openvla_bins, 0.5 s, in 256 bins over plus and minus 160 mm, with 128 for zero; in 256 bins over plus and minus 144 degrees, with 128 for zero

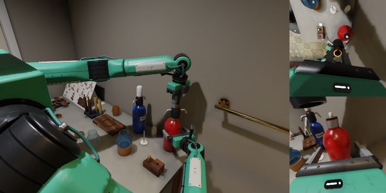R 164 189 879, -28 -28 92, 96 -10 27, 110. L 155 40 777, -3 90 44, 78 -26 58, 25. Base. Camera 700, 3 -90 -44

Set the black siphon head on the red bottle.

122 119 147 128 128 128 254 128 128 128 128 128 128 31 128 128 128
